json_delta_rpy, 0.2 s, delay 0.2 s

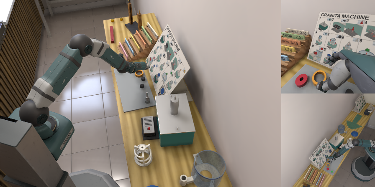R 725 -213 886, 48 30 -82, 53 -85 0, 68, tips 15 6 124, 24 89 125, 6 89 125. Base. Camera -386 -654 1954, 63 25 -74, 31 -95 -6

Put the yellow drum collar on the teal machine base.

{"arm": {"position": {"x": 3.1, "y": 0.9, "z": -6.1}, "rotation": {"roll": 0.1, "pitch": -0.2, "yaw": 0.2}, "grip": 0.72}}
